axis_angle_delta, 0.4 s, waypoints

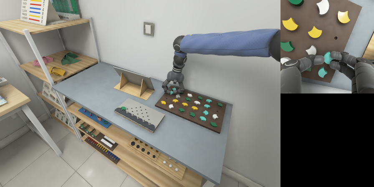R 929 -119 31, 1 5 -100, 19 98 5, 14, tips 0 -19 159, 15 17 160, -15 18 161. Camera 144 7 629, 77 10 -62, 13 -99 0

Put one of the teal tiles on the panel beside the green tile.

position: -9.5 7.4 2.4; rotation: -0.01 0.00 1.00 25.4; gripper: 0.0; thumb: 0.0 0.4 -0.2; index: 0.0 -0.3 -0.2; middle: 0.0 -0.4 -0.2
